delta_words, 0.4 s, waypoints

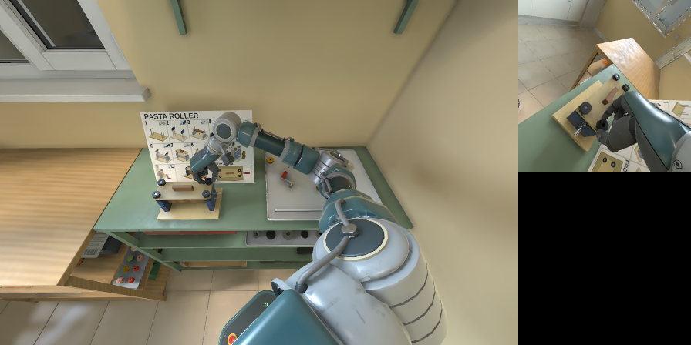R -180 491 372, 3 100 1, -96 3 -26, 8, tips 14 31 123, 15 65 125, 6 44 68, -10 40 60, -20 39 54. Base. Head -39 50. Camera 618, 0 77 64, 100 0 0

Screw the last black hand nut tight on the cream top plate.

R right 0 tipaway 2 cw 50 close 8t504510498i502487497m500500496r500501496l500501497 B500500500
